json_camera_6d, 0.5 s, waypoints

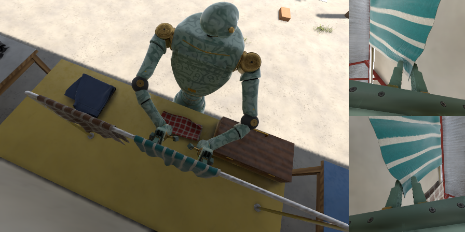R -103 147 715, -22 31 -92, 30 -88 -37, 21. L 123 244 688, -22 32 -92, -30 88 38, 18. Base. Camera 1073, 6 -40 -92
{"right": {"position": [-0.103, 0.147, 0.715], "rotation": [0.929, 0.357, -0.099, 0.300, -0.881, -0.367], "gripper": 0.021}, "left": {"position": [0.123, 0.244, 0.688], "rotation": [-0.927, -0.361, 0.100, -0.301, 0.876, 0.376], "gripper": 0.018}, "base": [0.000, 0.000, 0.000]}

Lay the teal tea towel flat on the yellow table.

{"right": {"position": [-0.102, 0.147, 0.715], "rotation": [0.929, 0.357, -0.099, 0.300, -0.880, -0.368], "gripper": 0.011}, "left": {"position": [0.123, 0.245, 0.689], "rotation": [-0.927, -0.360, 0.100, -0.300, 0.877, 0.376], "gripper": 0.010}, "base": [0.000, 0.000, 0.000]}
